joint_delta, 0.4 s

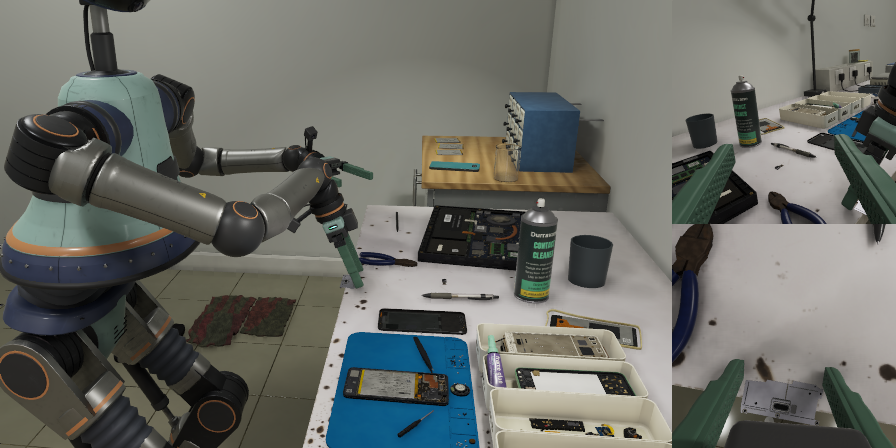R joints 63 -8 -80 74 40 -87 72, 472 110 18, 37 4 -93, 10 -100 0, 63. L joints -22 48 18 109 -45 43 -83, 443 295 167, 71 -71 0, -71 -71 0, 80. Torso joints 269. Camera 588 -1067 563, -13 93 -35, 99 13 -1

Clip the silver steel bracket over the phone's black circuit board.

R485501498547482452571514
